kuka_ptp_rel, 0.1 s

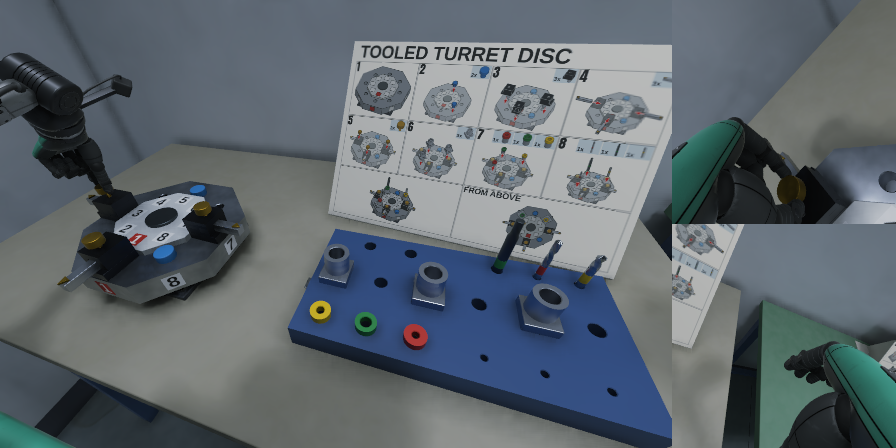R joints 115 87 -56 118 84 -112 48, 372 -401 306, 0 1 -100, 90 -43 0, 96, tips 15 -12 123, 21 106 124, 4 106 125, -13 107 122, -28 104 102. L joints 117 86 -100 88 55 -89 75, 472 623 105, 0 0 -100, -27 -96 0, 12, tips 15 -27 124, 15 -64 125, 7 -45 62, -10 -43 56, -22 -42 51. Torso joints 220. Base. Head 17 32. Camera 153 26 385, 72 25 -65, 29 -96 -5

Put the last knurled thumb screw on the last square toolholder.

L: GRIP(11.9)
L: SET_thumb({thumb_x -1.0, thumb_y 10.0, thumb_z 1.0})
L: SET_index({index_x -1.0, index_y -10.0, index_z 1.0})
L: SET_middle({middle_x 0.0, middle_y 0.0, middle_z 1.0})
L: SET_ring({ring_x 0.0, ring_y 1.0, ring_z 1.0})
